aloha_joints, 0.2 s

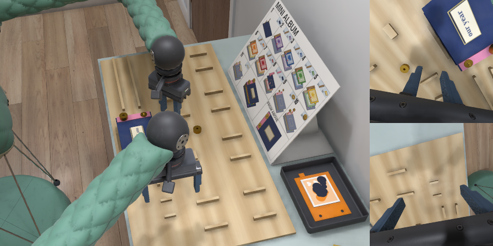R joints 98 96 -80 120 -82 105 -55, 503 -621 132, 0 0 -100, -99 17 0, 110. L joints 96 -3 -85 90 -84 95 -53, 614 -327 93, -1 1 -100, -54 84 1, 36. Torso joints 456. Camera 290 -1255 1065, 25 64 -72, 92 -39 -2
[1.675, -0.054, -1.485, 1.578, -1.467, 1.652, -0.927, 0.33, 1.704, 1.683, -1.396, 2.103, -1.431, 1.838, -0.966, 1.00, 0.456]

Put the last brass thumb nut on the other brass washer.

[1.685, -0.086, -1.502, 1.471, -1.472, 1.634, -0.575, 0.33, 1.705, 1.683, -1.396, 2.103, -1.431, 1.838, -0.966, 1.00, 0.456]
